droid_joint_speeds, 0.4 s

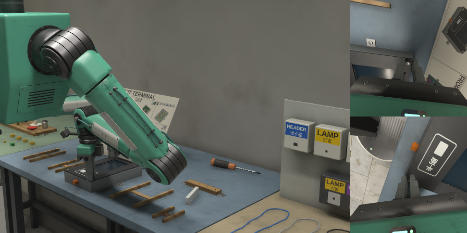R joints 30 29 -82 131 -146 104 147, 262 -58 56, 1 1 -100, 82 57 1, 8. L joints 39 26 -65 106 47 -99 154, 474 81 56, -1 0 -100, 100 -3 -1, 18. Torso joints 782. Base. Camera -654 -1344 638, 70 68 -23, 70 -72 0

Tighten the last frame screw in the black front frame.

[0.07, 0.00, -0.06, 0.00, 0.04, -0.02, -0.21, 1.00, 0.04, 0.02, -0.05, 0.00, 0.03, 0.03, -0.23, 0.84, 0.000, 0.000, 0.000, 0.000]
